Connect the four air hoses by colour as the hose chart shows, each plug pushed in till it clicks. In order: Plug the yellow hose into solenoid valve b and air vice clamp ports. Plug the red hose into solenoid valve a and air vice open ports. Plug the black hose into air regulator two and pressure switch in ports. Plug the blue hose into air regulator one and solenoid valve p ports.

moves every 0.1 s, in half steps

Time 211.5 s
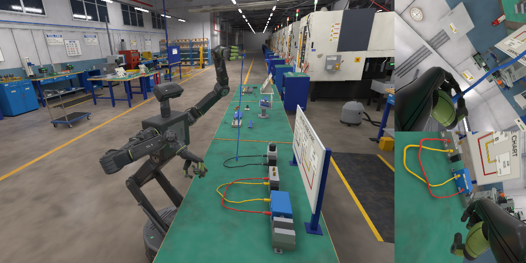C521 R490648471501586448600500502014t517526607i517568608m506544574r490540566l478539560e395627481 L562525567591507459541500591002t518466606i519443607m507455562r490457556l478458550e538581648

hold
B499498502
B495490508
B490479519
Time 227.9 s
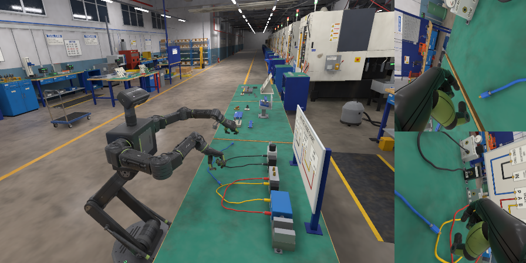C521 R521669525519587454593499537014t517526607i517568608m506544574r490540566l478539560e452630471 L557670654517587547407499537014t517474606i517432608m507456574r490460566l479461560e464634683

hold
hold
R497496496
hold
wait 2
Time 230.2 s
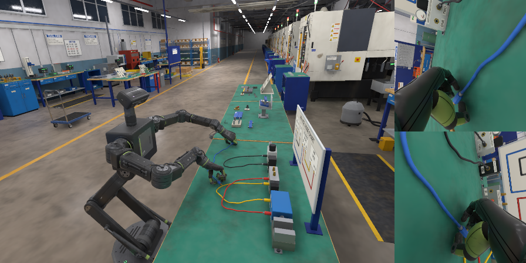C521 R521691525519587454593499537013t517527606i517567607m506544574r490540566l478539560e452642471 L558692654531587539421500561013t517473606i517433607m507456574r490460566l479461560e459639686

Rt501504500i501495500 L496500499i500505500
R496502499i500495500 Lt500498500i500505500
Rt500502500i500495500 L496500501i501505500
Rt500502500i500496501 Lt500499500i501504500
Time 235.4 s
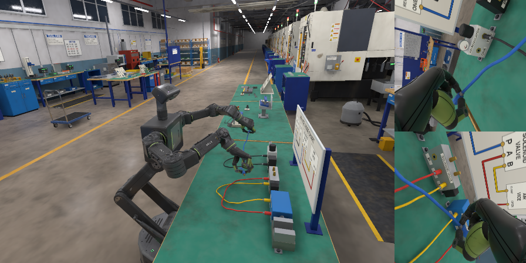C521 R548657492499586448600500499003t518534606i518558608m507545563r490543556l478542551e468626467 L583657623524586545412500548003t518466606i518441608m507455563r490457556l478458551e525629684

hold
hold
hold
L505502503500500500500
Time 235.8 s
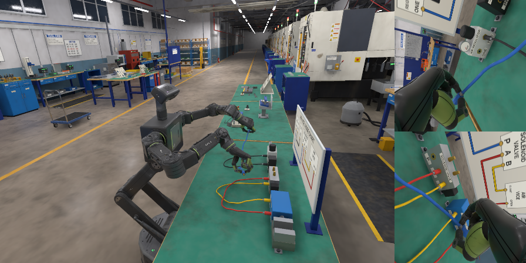C521 R548656491499586449600500498003t518534606i518558608m507545563r490543556l478542551e468626467 L583655623525586545412500548003t518466606i518441608m507455563r490457556l478458551e525629684

hold
hold
hold
hold
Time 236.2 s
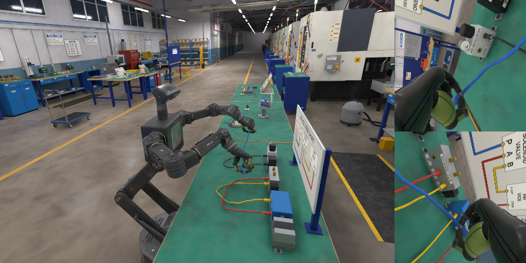C521 R549657492499586449600500499003t518534606i518558608m507545563r490543556l478542551e468627467 L584656623524586545412500548003t518466606i518441608m507455563r490457556l478458551e525629684

hold
hold
R501498506500496500500t499504499i501493495 L498498498500504500500t499496498i501506496
R502498512502490500500 L497498494498510500500
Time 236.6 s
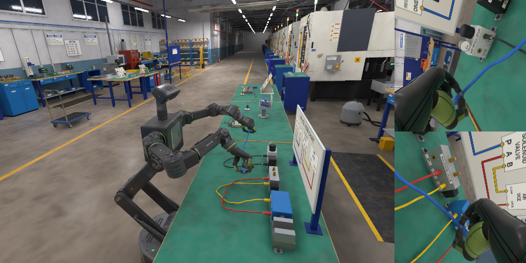C521 R549657492500586449600500500003t518534606i518558608m507545563r490543556l478542551e468627467 L584656623525586545413500549003t518466606i518441608m507455563r490457556l478458551e525629684

R502498520502482498500 L494500491498518498500
R503498528501476496500 L494500487498524498500
R506498533504470497500 L493498483496530499500
R509500537506464497500 L493500483494534499500
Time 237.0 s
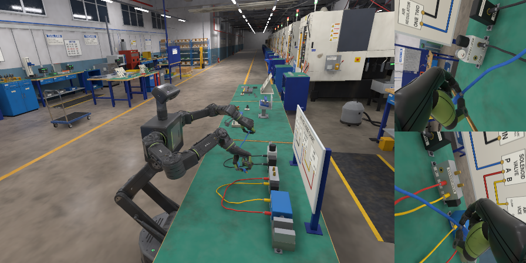C521 R551657498510586451598498517003t517533607i518558607m507545563r490543556l478542551e467628466 L583656620533586538423502563003t518466606i518441607m507455563r490457556l478458551e523631687

R509500539505464495500 L492502481494536499500
R509498539503464495500t500505498 L494500481495536497500i501507496
R509498539503464495500i501494496 L494500481495536497500t500494497i502508495
R509500539506464497500i501493496 L495500483496536499500t500493497i502509495
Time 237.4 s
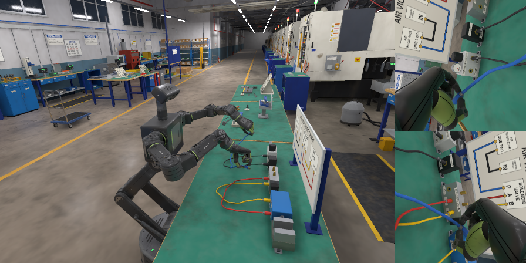C521 R554657507526587458590494544003t517533607i518558607m507545563r490543556l478542551e466630465 L582657615543587524443506582003t517466606i518441607m507455563r490457556l478458551e520633691

R509500539506464497500t501507497i502492495 L494500481494536501500t500491496i502510494
R509498537503464495500t501505498i502493496 L494500481494536501500t501490496i502512493
R509498537503464495500t501507497i502492495e500502500 L494500481496536499500t501489495i502513492e497502505
R509500539506462497500t501508496i501491494 L495500483495536497500e495502505
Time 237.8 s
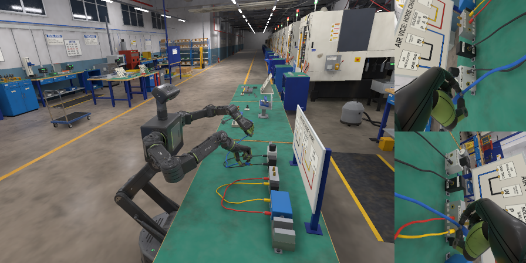C521 R557657516538587469574491566001t517534606i520556606m507545563r490543556l478542551e466631465 L582658610547588508468509594003t517466606i521442607m507455563r490457556l478458551e518634694

R509500537506462497500t501509496i501492495 L495500483493536497500
R511498537505464495500t501511495i501492497 L495500483494536499500i495510493
R511502537503464495500t502512494i502491496 L494504481496536499500t504490496i494508494
R511498537503464495500t501510495 L496500480496536499500t505495498i496506496
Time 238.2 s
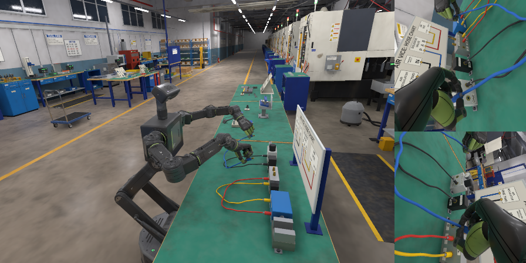C521 R560657525547587484552487584000t518536606i520555606m507545563r490543556l478542551e468632466 L581658605549587491495513599002t516466606i519442608m507455563r490457556l478458551e518636694

R511500537504464497500i500492496 L497500482496536499500t504496499i501506496
R512502534504466497500t501511495i497491496 L497504482496534499500t502494497i501508495
R515516528504470497500t501509495i498492496 L503516483496528499500t500493496
R518530519504476497500t502506497i501495498m500501499 L509532484496522499500t500493497
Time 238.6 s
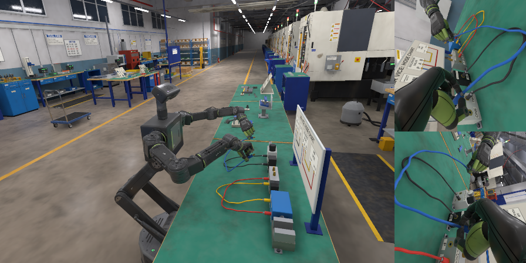C521 R563658532551586498532484594000t516537606i519555607m507545563r490543556l478542551e473636470 L581659601546586478517516597003t519467607i519442607m507455563r490457556l478458551e520639690

R522548510502486498500t502508496i501493497 L518546487498514500500t500496498i501505497
R527556501502494498500t502506497i501495498 L524556487500508500500
R524554496 L523554492i500505497e511518482
R519542494 L521544494
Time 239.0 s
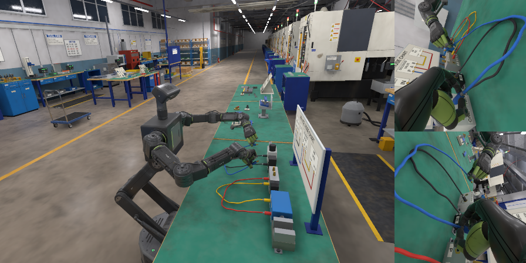C521 R569669534552585504522482596000t516536606i519555607m507546562r490543556l478542551e476643473 L586670598543586472526517595003t519467606i519442607m507455563r490457556l478458551e523645686

R513528495 L513526495
R508512499 L506512497
R502504498 L502504500
hold
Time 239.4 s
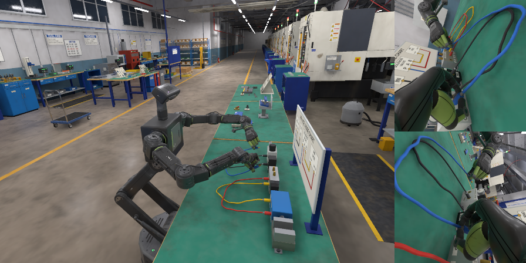C521 R572675533552585504522482596000t517536606i519555607m507546562r490543556l478542551e478646474 L589676597543586472526517595003t519467606i518442607m507455563r490457556l478458551e524646684

hold
hold
R507500493 L508500497
R515504483498500500500 L515504493500498500500
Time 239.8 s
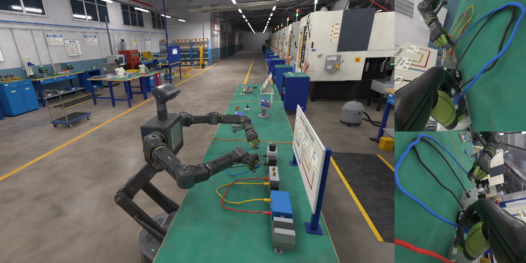C521 R573675532552585503523482596000t517536606i519555607m507546562r490543556l478542551e478646474 L590677597544586473526517595003t519467606i518442607m507455563r490457556l478458551e524647684

R521508480 L521510490
R519512482500502500500 L521516490500498498500
R517516485 L521520492
R518516488 L519524492
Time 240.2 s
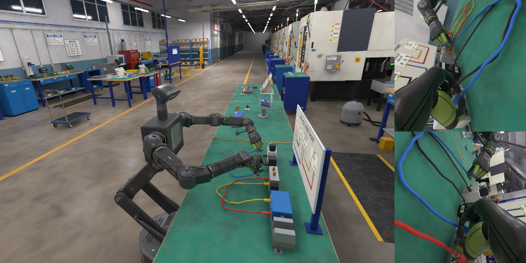C521 R578678528552585503523483596000t517536606i519555607m507546562r490543556l478542551e480647477 L595680595544585473525517595003t519467606i518442607m507455563r490457556l478458551e526648679

R517514495 L517520495
R516510497e512498512 L515512495
R508502497e509494506
L500498498
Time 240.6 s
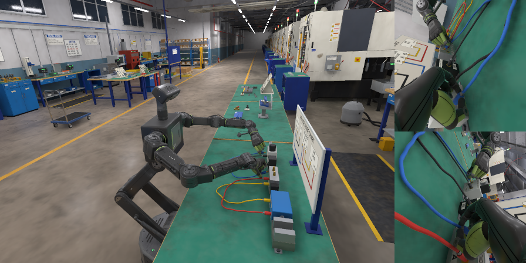C521 R581681527552585503523483596000t517536606i519555607m507546562r490543556l478542551e482648479 L598684594544585473525517595003t519467606i518442607m507455563r490457556l478458551e527650676

R498498498
L498496500
hold
R498502500
R494518509 L500496500
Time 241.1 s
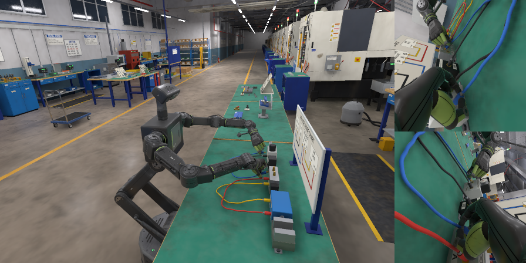C521 R581682527552585503524483596000t517536606i519555607m507546562r490543556l478542551e482648479 L598684594545585473525517595003t519467606i518442607m507455563r490457556l478458551e527650676

R491534516 L502496498
R496526511i501494498 L506496497
R504510501t502508496i501493497 L509496496
R509500496t502507497i501494497 L511496496t499496498
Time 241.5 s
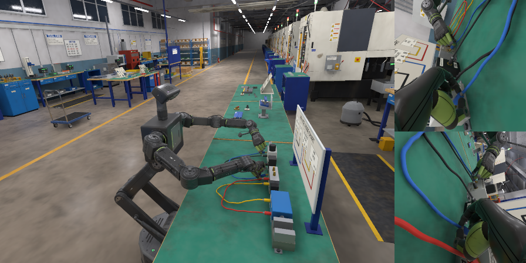C521 R581686529552585502524483596000t517536606i519554607m507546562r490543556l478542551e482650480 L600683593545585473525517595003t519467606i518442607m507455563r490457556l478458551e528650674

R511496496500502498500 L509496496
R506478499498510490500t501509496i501493496 L506492501498502490500
R499464504495516483500t501510495i502492496 L505488505495504483500
R496468503497510486500t501511494i502490495 L501492506497504486500t499494497i502507496
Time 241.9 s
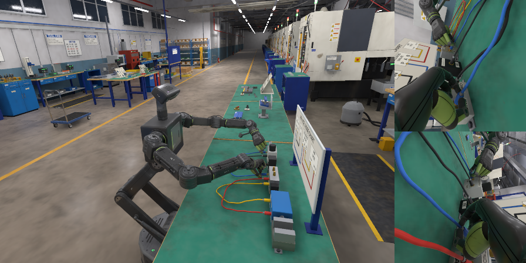C521 R582682529558581496530484594000t519536607i520554607m507546562r490543556l478542551e481649478 L602682594550581470528517594004t519467606i518442607m507455563r490457556l478458551e528651674

R500482500501504494500t501513493i502489494 Lt499493496i502508495
Rt500515492i501488493 Lt499491496i502510495
R500492500500500498500 L500496500t499490495i501511494
Lt499489494i501512493
